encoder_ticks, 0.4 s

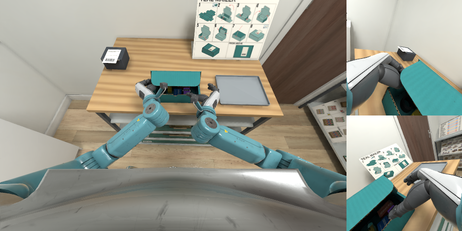R joints 24 26 -61 122 -41 -91 148, 480 -116 106, 82 37 -42, 41 -91 0, 93, tips 15 -7 124, 21 101 125, 4 101 125. L joints 22 10 -50 108 -48 -84 142, 533 98 99, 86 -28 -42, -31 -95 0, 0, tips 16 -38 125, 22 -53 126, 4 -53 124. Torso joints 310. Base. Head 0 62. Camera 131 0 526, 47 0 -88, 0 -100 0
2326,2343,1349,3442,1582,1018,3728,93,15,-7,124,21,101,125,4,101,125,2301,2163,1482,3273,1506,1093,3662,0,16,-38,125,22,-53,126,4,-53,124,310,0,0,2048,2047,2753

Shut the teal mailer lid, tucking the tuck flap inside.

2353,2466,1395,3573,1744,1032,3624,94,15,-8,124,21,101,126,4,101,125,2302,2164,1481,3271,1508,1094,3661,0,18,-47,122,21,-41,122,4,-53,124,310,0,0,2048,2047,2753
